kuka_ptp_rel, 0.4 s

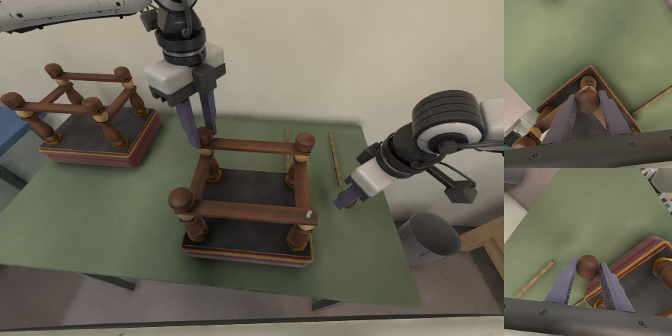R joints 109 61 -119 130 -98 69 39, 381 -231 117, 16 5 -99, -51 86 -3, 41. L joints 107 24 -98 89 -76 90 -63, 484 96 228, 1 3 -100, 80 -60 -1, 41. Torso joints 378. Base. Camera 145 -2 540, 62 -2 -79, -3 -100 0

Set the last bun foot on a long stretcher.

R: PTP_REL {A1 5.90, A2 -2.93, A3 8.80, A4 0.24, A5 18.83, A6 5.57, A7 -34.62}
R: GRIP(1.2)
L: GRIP(31.0)
